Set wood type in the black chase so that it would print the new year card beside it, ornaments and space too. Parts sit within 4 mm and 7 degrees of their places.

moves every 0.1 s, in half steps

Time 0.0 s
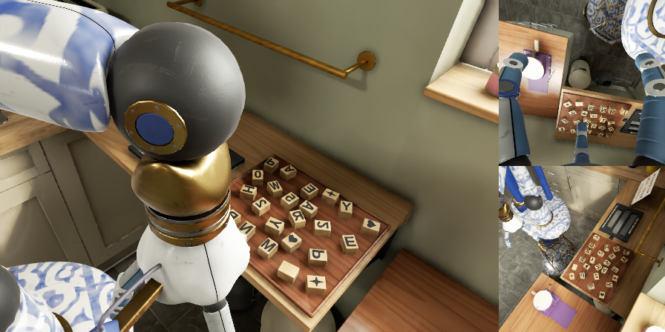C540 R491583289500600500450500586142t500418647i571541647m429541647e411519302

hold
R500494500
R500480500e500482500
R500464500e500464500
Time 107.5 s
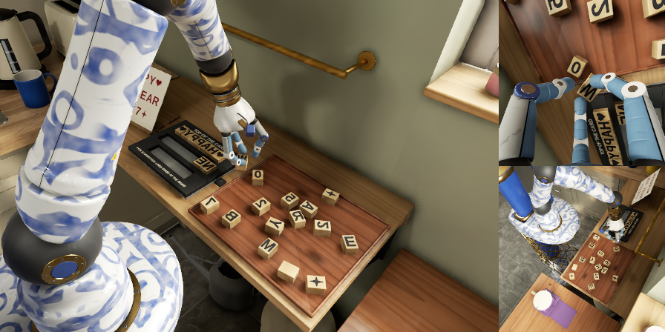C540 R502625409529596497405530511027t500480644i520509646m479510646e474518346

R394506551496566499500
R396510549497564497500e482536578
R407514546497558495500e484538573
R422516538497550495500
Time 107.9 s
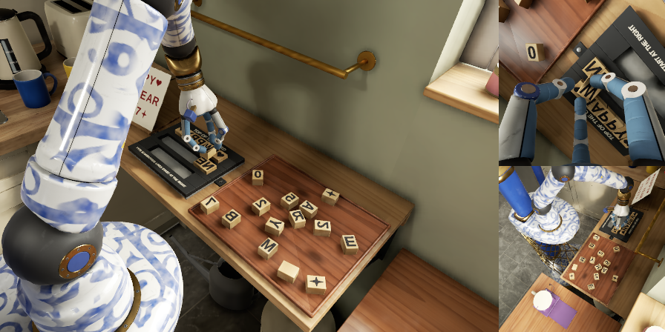C540 R480627419527595482420533551027t500480644i520509646m479509646e470524362

R449516525498534496500
R473512513500518500500
R490506505500506500500
hold
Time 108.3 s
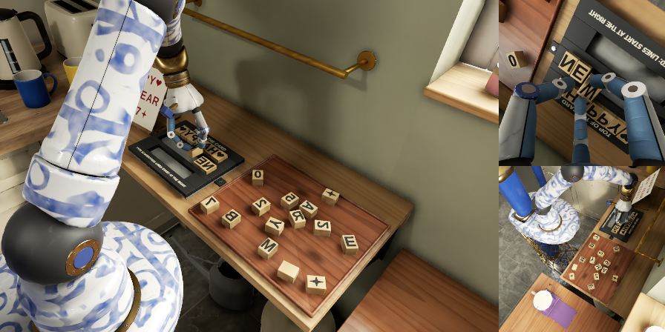C540 R473629422526594477430535563027t500480644i520509646m479509646e467529368

hold
hold
hold
hold
hold
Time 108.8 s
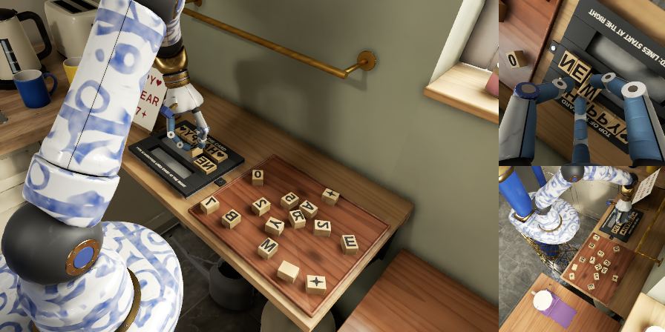C540 R473629422526594477430535563027t500480644i520509646m479509646e467529368

R501502496
R501506493
R501508496
R501508498
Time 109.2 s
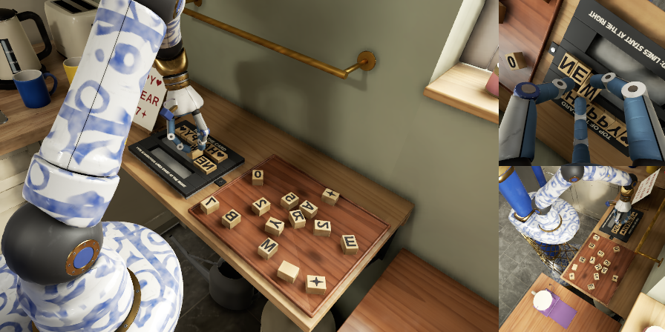C540 R473631422526594477430535563027t500480644i520509646m479509646e468529368

R500510500
R498510499
R498510499
R501510498
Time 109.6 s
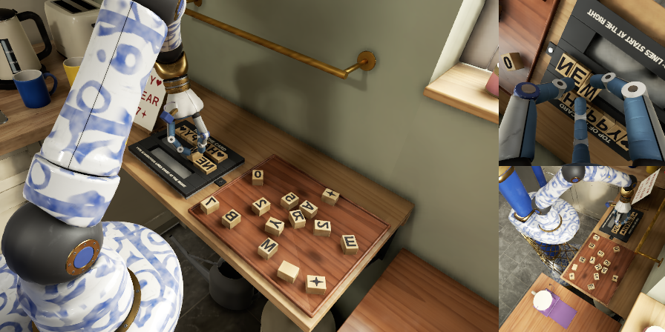C540 R473633422526594477430535563027t500480644i520509646m479509646e468529369

R501510498
R501508498502500501500
R501508498
R501508498
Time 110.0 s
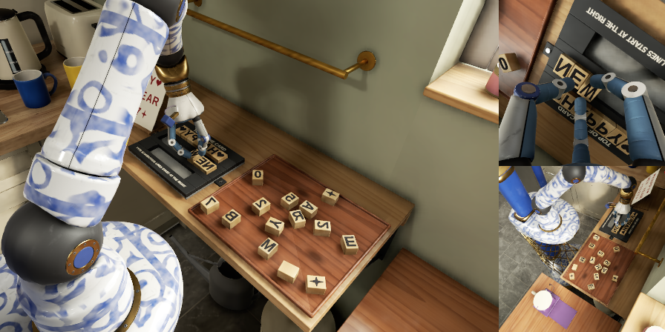C540 R473635421525594477430534563027t500480644i520509646m479509646e468530369

R501510498
R501510498
hold
R501502498
